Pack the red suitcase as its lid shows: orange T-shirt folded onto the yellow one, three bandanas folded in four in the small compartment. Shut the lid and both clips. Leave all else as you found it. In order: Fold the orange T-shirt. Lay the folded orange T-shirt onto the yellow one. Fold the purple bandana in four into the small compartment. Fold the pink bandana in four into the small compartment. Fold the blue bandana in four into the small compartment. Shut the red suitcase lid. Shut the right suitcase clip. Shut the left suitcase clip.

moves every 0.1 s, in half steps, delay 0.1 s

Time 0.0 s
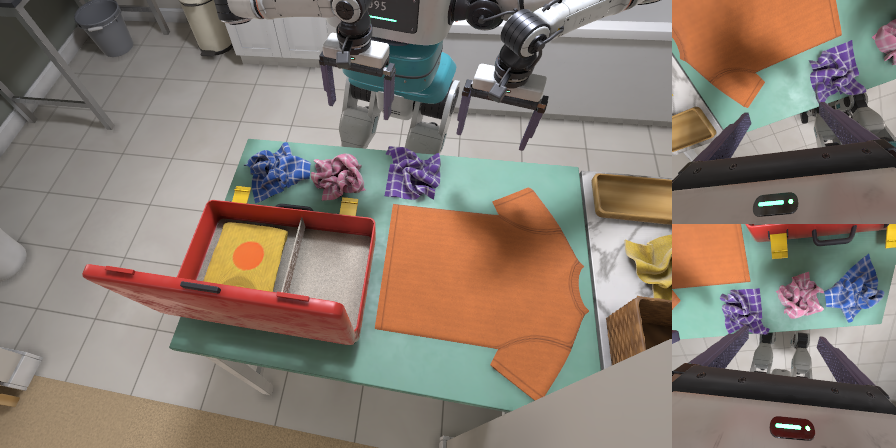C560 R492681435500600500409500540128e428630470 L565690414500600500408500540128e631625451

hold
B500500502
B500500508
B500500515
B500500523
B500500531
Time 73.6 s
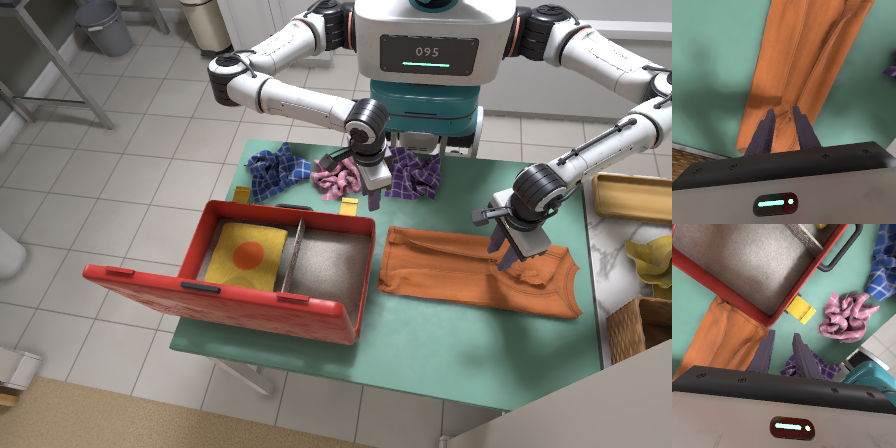C560 R495702386500600504466496594033e430640419 L561713350499600500467500594033e627642388

R466478530494466500500 L447498513494466502500
R466482530494466500500e460492539 L447500513498466500500
R464486530498466500500 L443502512500466500500
R464488530502466500500 L443504512500464500500
R464488532502466500500 L443508514502464502500
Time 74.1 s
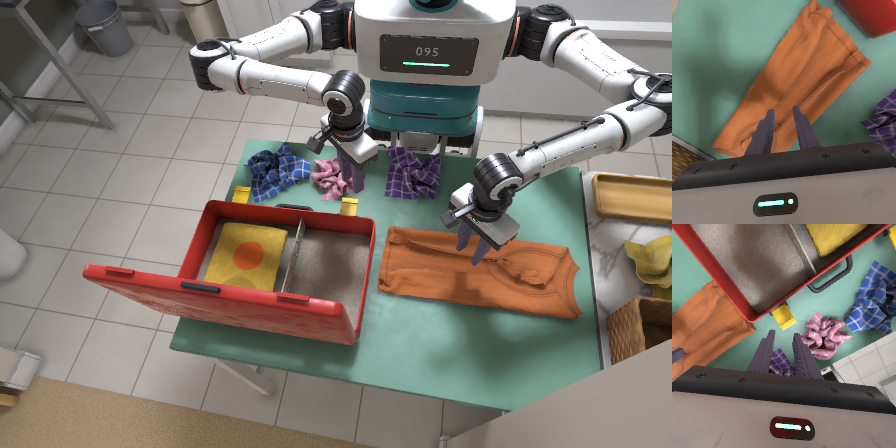C560 R485697394500600500438500578033e420638428 L546713353500600496439503579033e617641384

R464490532500466500500 L443512514502466502500e451498489
R466490530500466500500 L443514514502466502500e445498489
R466490528502468502500 L443514514502468500500e445502491
R466492528502468502500 L443518514502468502500e447504493
R466494528500468500500 L445520513502468502500e450506495
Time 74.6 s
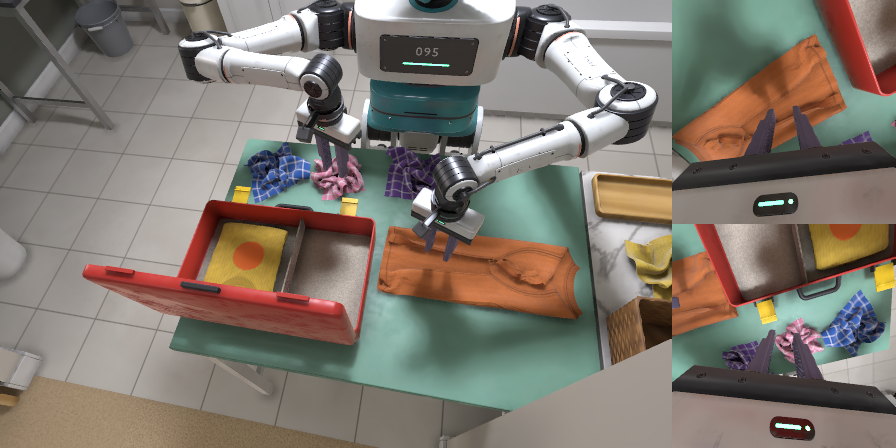C560 R476694402500600500417500555033e412640438 L530717357500600498417501555033e603641381

R468494526500470500500 L447518513502470502500
R470496526500472500500 L447520513500472500500
R471498524502474500500 L449520511500474500500
R471498522502476500500 L451522511502474502500
R475498522500476502500 L454520509502476502500
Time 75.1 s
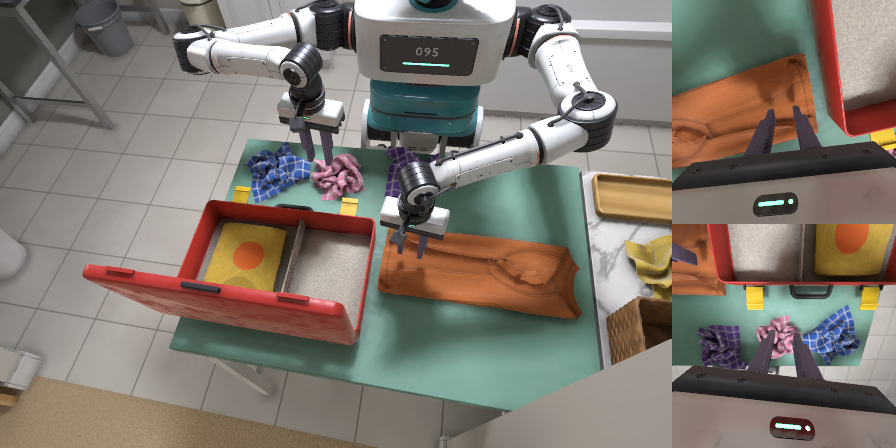C560 R467693409500600500405500530033e406643448 L516722360500600500405501531033e588643380

R479498519500480502500 L460518508500480502500
R487500511500488500500 L476512505500488500500
L494504502500496500500
hold
hold
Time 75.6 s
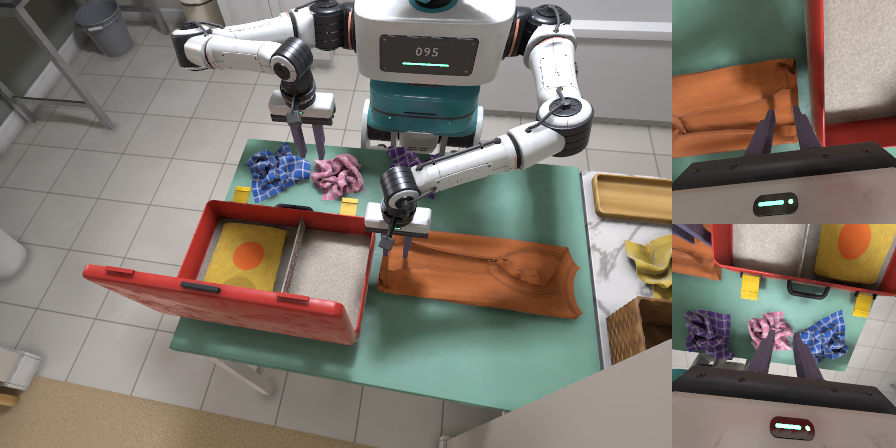C560 R463693412500600500402500518033e403644453 L509725362500600500402500518033e581646381

L498510496
L496522494
L496528496
L496524496498502500500
L498514496
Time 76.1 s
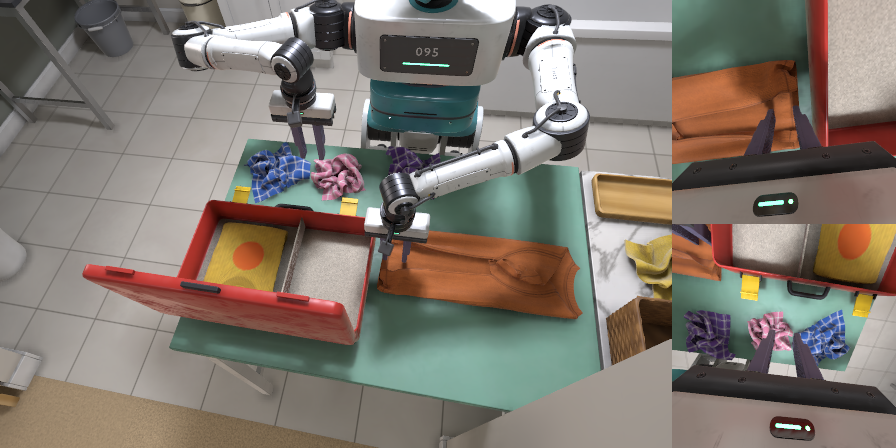C560 R463693412500600500402500519033e403644453 L508730361500600500402500519033e580648381

hold
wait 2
L500502500
L500504500
L500508500
L500508500
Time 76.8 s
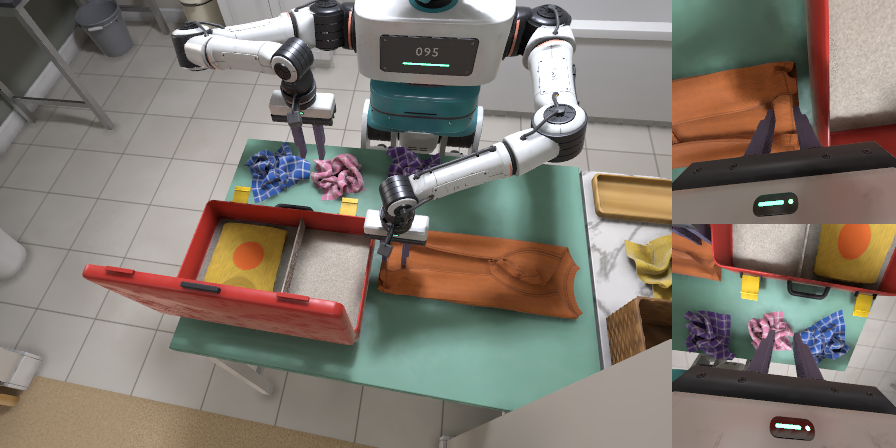C560 R463693412500600500402500519033e403644453 L508731361500600500402500519033e580650381

L500508500
hold
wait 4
L502506500500500500493
L504506500
L506506500500500500490
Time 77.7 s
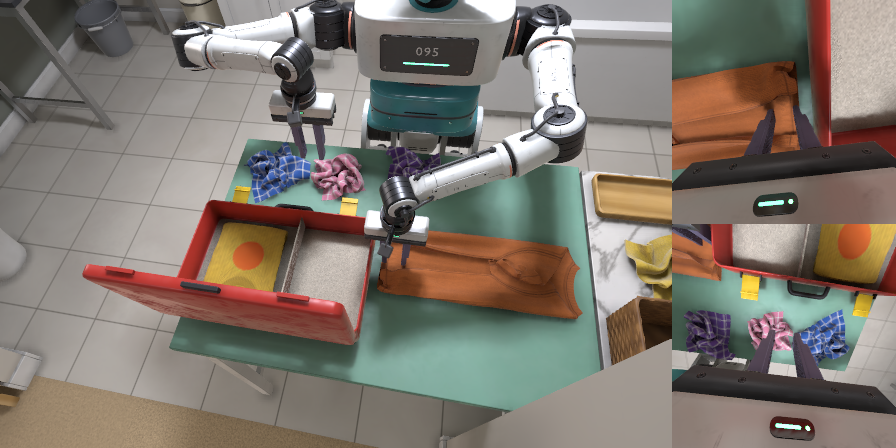C560 R463693412500600500402500519033e403644453 L508732361499600499402499519033e580650380

L508506498
L508506498500500498493
L508508500
L508508500500500500496
L510508499
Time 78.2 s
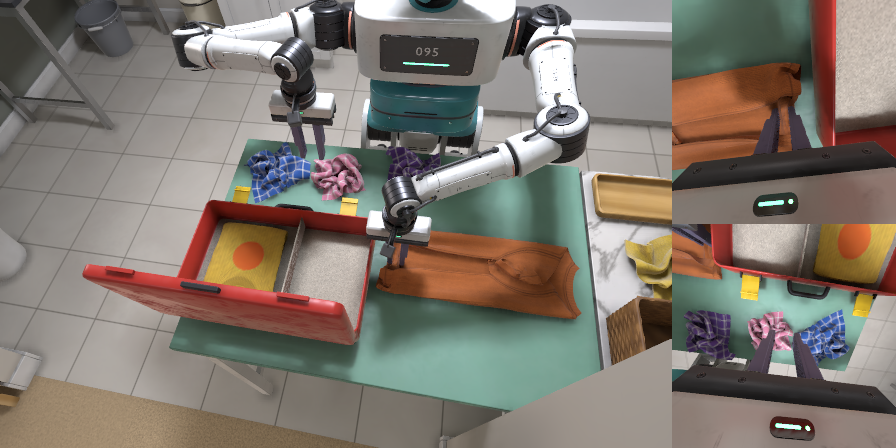C560 R463693412500600500402500519033e403644453 L510732360499600499402500519013e581650380

L508508500502500498496
L508508498
L508508498
hold
L504508500500500500495
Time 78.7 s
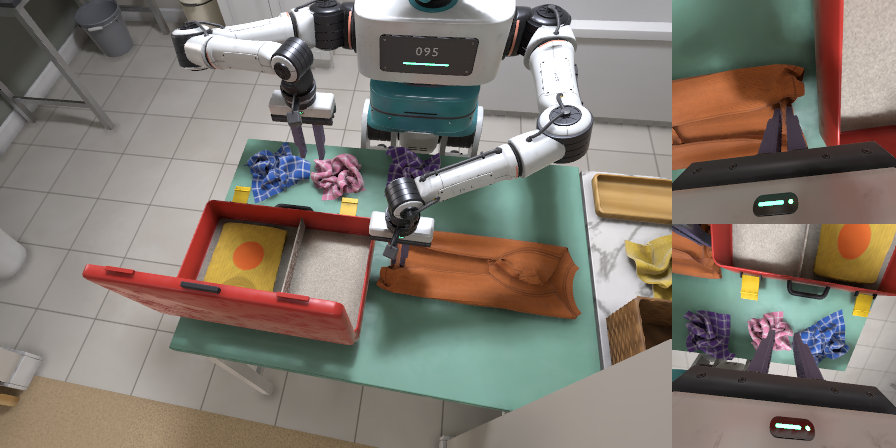C560 R463693412500600500402500519033e403644453 L511732360499600500402499519009e582650380

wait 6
L502510500
hold
hold
L508498500
L516486497500498500500
L518476497
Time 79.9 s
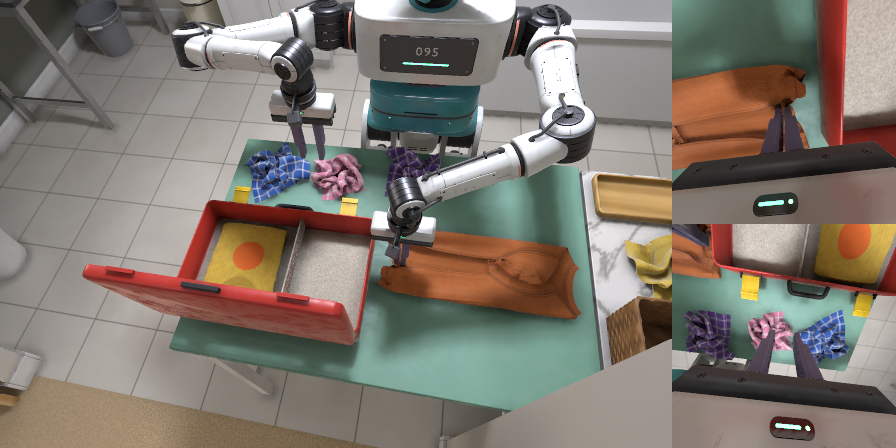C560 R463693412500600500402500519033e403644453 L512732360499600500402499519004e583650380

R500498500 L518470497500500502500
L520468497
L522468497502500502500
L524468497
L526468494502498504500
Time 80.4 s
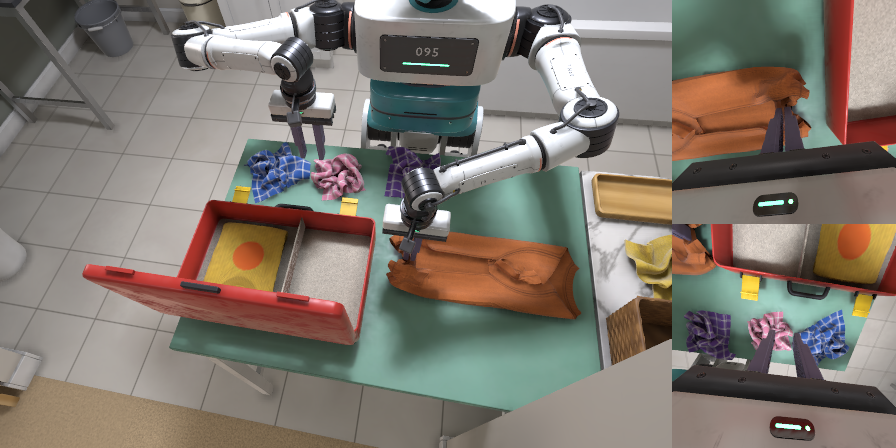C560 R463693412500600500402500519033e403644453 L518724359497600500402497519004e590646380

L526466494
L530466494502500506500
L530468494502500506500e542484505
L532468494500500506500e543480507
L534466494500500506500
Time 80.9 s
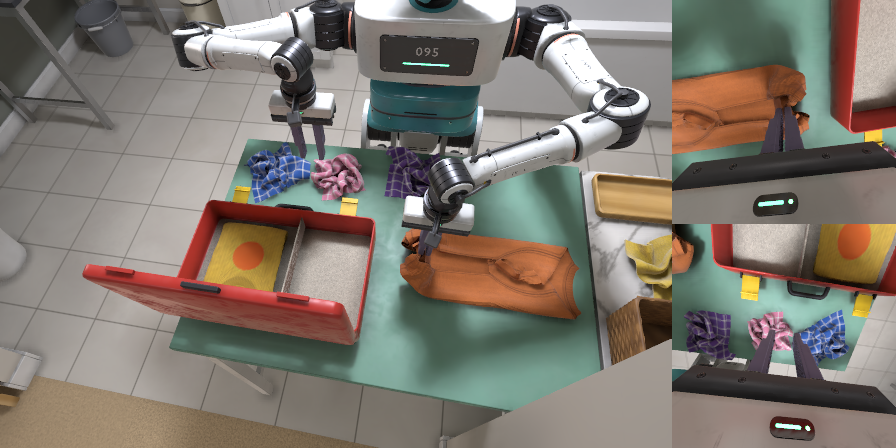C560 R463693412500600500402500519033e403644453 L525714357492600501402492518004e600643381

L536466492502500506500
L538468492502500506500
L538470494502500506500
L540468494502500508500
L542468491503500512500
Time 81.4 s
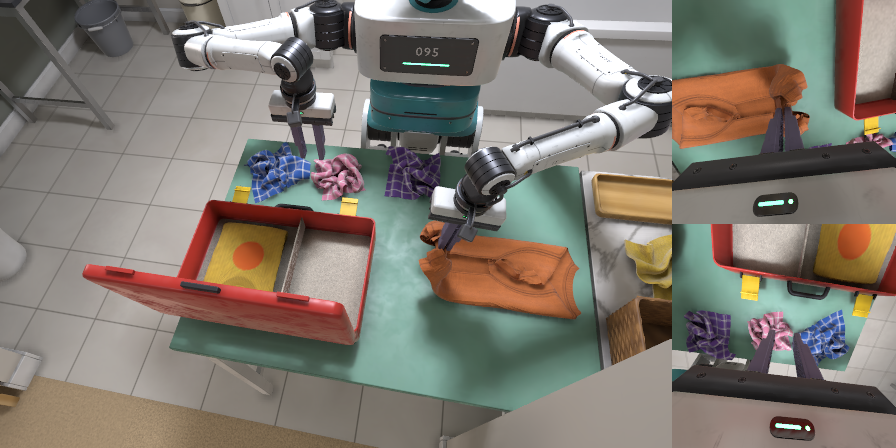C560 R463693412500600500402500519033e403644453 L535705356486599503403486518004e613640383

L542466491503500512500
L544466491503500512500
L544468491503500512500
L546474491503500512500
L546480491503500512500e546504523
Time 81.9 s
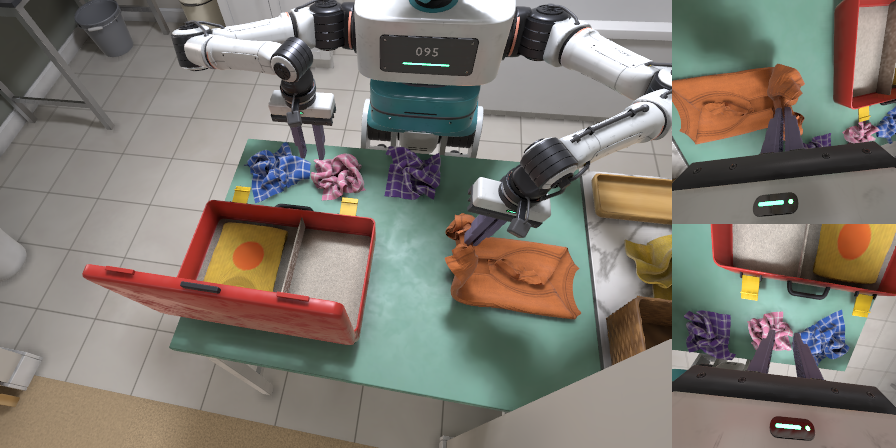C560 R463693412500600500402500519033e403644453 L547697353474597505405474518004e627641388

L546488491503500512500e546506525
L544496491503500512500
L544506491503500512500
L545514489503500514500
L545520489503500514500
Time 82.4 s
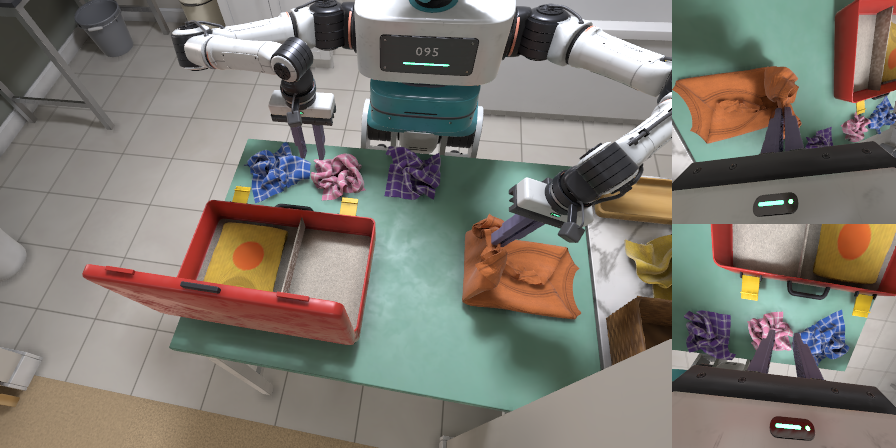C560 R463693412500600500402500519033e403644453 L559695351463593507409463517004e639644395

L544526491503500512500
L542530493503500512500
L542530491503500512500
L540528492503500512500
L536528492503500510500
